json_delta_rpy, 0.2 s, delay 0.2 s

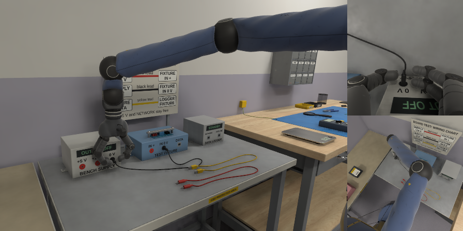R 900 22 43, 0 1 -100, 16 99 1, 28, tips 0 -26 158, 15 24 160, -15 24 160. Base. Camera 146 471 437, 68 -69 -23, -71 -70 3

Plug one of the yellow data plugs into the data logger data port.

{"arm": {"position": {"x": -12.7, "y": -7.5, "z": 16.4}, "rotation": {"roll": 0.0, "pitch": -0.9, "yaw": 2.0}}}
